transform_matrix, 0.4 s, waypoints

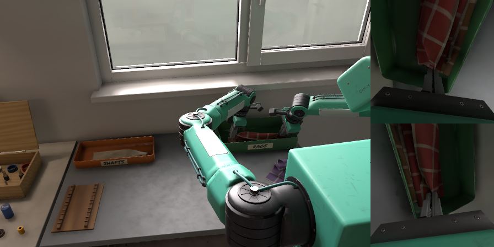R 756 -136 60, 45 6 -89, 89 -6 45, 2. L 778 85 65, 14 15 -98, -99 6 -14, 2. Base. Camera -316 417 829, 85 -10 -52, -14 -99 -4
right matrix: 0.030 0.892 0.451 0.756 0.997 -0.061 0.055 -0.136 0.077 0.448 -0.891 0.060; gripper: 0.002
left matrix: -0.037 -0.989 0.143 0.778 -0.986 0.059 0.154 0.085 -0.161 -0.136 -0.978 0.065; gripper: 0.002
base: 0.000 0.000 0.000

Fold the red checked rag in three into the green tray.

right matrix: 0.033 0.913 0.407 0.769 0.998 -0.056 0.043 -0.136 0.062 0.405 -0.912 0.051; gripper: 0.004
left matrix: -0.037 -0.990 0.137 0.780 -0.988 0.057 0.143 0.085 -0.149 -0.130 -0.980 0.061
